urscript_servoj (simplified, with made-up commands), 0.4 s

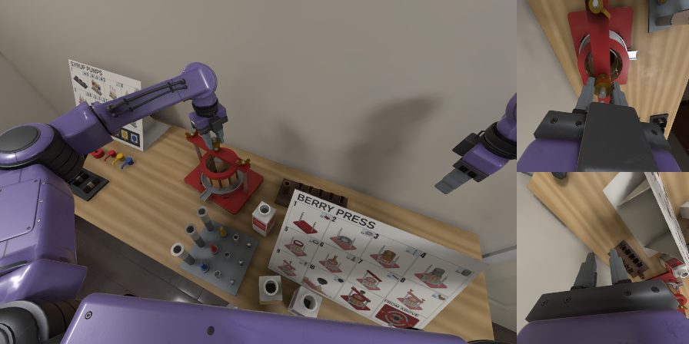R joints 151 83 43 113 -36 -124 31, 420 -400 321, 0 0 -100, -65 76 0, 26. L joints 94 38 86 82 -52 -108 -55, 578 195 232, 0 0 -100, -73 69 0, 31. Torso joints 795. Base. Head 6 54. Camera 123 8 720, 58 6 -81, 10 -100 0
right: servoj([2.6269, 1.4483, 0.7510, 1.9755, -0.6213, -2.1641, 0.5467])
right: rq_move(183)
left: servoj([1.6424, 0.6675, 1.4988, 1.4294, -0.9068, -1.8896, -0.9617])
left: rq_move(170)
set_torso([0.795])
set_base([0.000, 0.000, 0.0000])
set_head([0.0980, 0.9485])

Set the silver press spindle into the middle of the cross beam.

right: servoj([2.6258, 1.4540, 0.7501, 1.9786, -0.6276, -2.1624, 0.5453])
left: servoj([1.5145, 0.6679, 1.6746, 1.4343, -0.9598, -2.0023, -1.9239])
left: rq_move(180)
set_torso([0.797])
set_base([0.000, 0.000, -0.0002])
